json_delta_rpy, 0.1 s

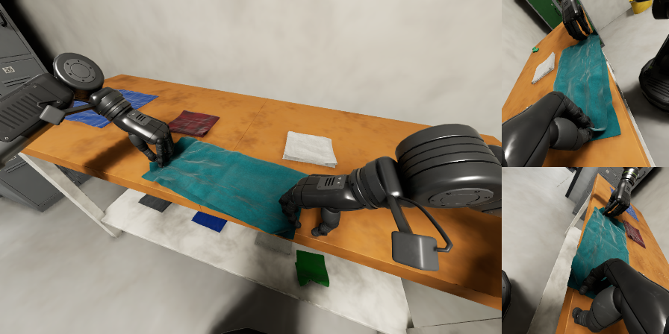R 353 -160 896, -2 -2 -100, 65 76 -3, 29, tips 15 21 124, 20 56 121, 4 74 124, -12 73 122, -28 74 109. L 581 155 896, 0 0 -100, 24 97 0, 0, tips 15 -42 124, 22 -52 126, 3 -48 126, -12 -47 121, -27 -49 110. Head -10 30. Camera 204 -16 1212, 71 -15 -69, -16 -99 4

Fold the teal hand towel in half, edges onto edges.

{"right": {"position": {"x": 2.2, "y": -1.2, "z": -0.7}, "grip": 0.37, "index": {"index_x": 0.3, "index_y": 1.6, "index_z": 0.7}, "middle": {"middle_x": -0.9, "middle_y": -0.7, "middle_z": 1.0}}}
